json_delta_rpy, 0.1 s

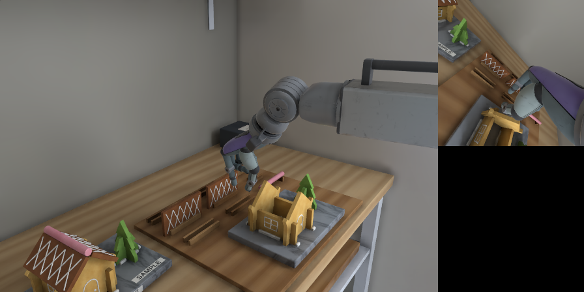R 771 55 141, -2 -12 -99, 100 -3 -2, 8, tips 16 28 122, 15 67 123, 6 36 86, -8 30 77, -18 32 68. Base. Camera 362 629 506, 59 -72 -37, -78 -63 -2

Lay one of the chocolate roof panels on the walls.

{"arm": {"position": {"x": 20.2, "y": 8.5, "z": -6.1}, "rotation": {"roll": 4.0, "pitch": -0.2, "yaw": 0.0}}}
